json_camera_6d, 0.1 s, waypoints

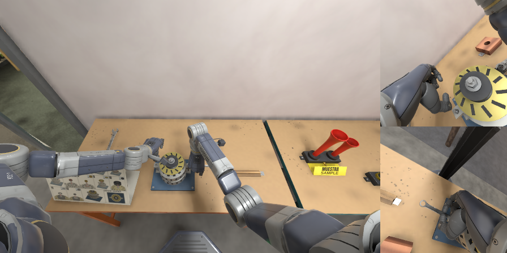R 58 201 769, 13 36 92, -13 93 -34, 0, tips 18 35 107, 19 55 108, 6 45 63, -10 43 56, -22 42 51. L -153 131 765, 3 53 85, -25 82 -51, 20, tips 17 -22 107, 17 -71 108, 6 -43 74, -10 -40 66, -22 -39 59. Base. Head 0 50. Camera 837, 0 -64 -77
{"right": {"position": [0.058, 0.201, 0.769], "rotation": [0.983, 0.072, -0.168, -0.126, 0.932, -0.341], "gripper": 0.000, "thumb": [0.018, 0.035, 0.107], "index": [0.019, 0.055, 0.108], "middle": [0.006, 0.045, 0.063], "ring": [-0.010, 0.043, 0.056], "little": [-0.022, 0.042, 0.051]}, "left": {"position": [-0.153, 0.131, 0.765], "rotation": [0.968, 0.196, -0.157, -0.249, 0.824, -0.509], "gripper": 0.020, "thumb": [0.017, -0.022, 0.107], "index": [0.017, -0.071, 0.108], "middle": [0.006, -0.043, 0.074], "ring": [-0.010, -0.040, 0.066], "little": [-0.022, -0.039, 0.059]}, "base": [0.000, 0.000, 0.000], "head": [0.001, 0.872]}

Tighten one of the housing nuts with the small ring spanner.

{"right": {"position": [0.058, 0.202, 0.769], "rotation": [0.983, 0.071, -0.168, -0.125, 0.931, -0.342], "gripper": 0.000, "thumb": [0.019, 0.043, 0.102], "index": [0.020, 0.051, 0.106], "middle": [0.006, 0.045, 0.064], "ring": [-0.011, 0.043, 0.055], "little": [-0.021, 0.041, 0.052]}, "left": {"position": [-0.152, 0.131, 0.764], "rotation": [0.968, 0.196, -0.157, -0.249, 0.824, -0.509], "gripper": 0.021, "thumb": [0.017, -0.022, 0.107], "index": [0.017, -0.071, 0.108], "middle": [0.006, -0.044, 0.073], "ring": [-0.010, -0.040, 0.066], "little": [-0.021, -0.039, 0.059]}, "base": [0.000, 0.000, 0.000], "head": [0.001, 0.871]}
